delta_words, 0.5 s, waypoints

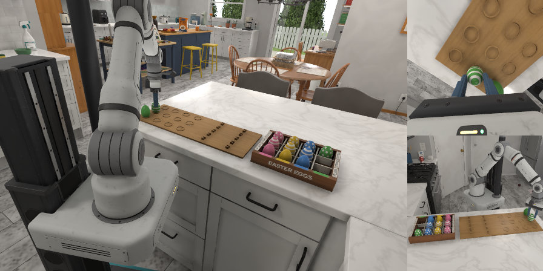R -210 418 1060, 0 100 0, 23 0 -97, 36. Base. Camera 475, 3 48 87, 100 -6 0

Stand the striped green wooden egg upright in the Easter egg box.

R right 15 up 30 near 10 tipaway 0 close 3 B500500500
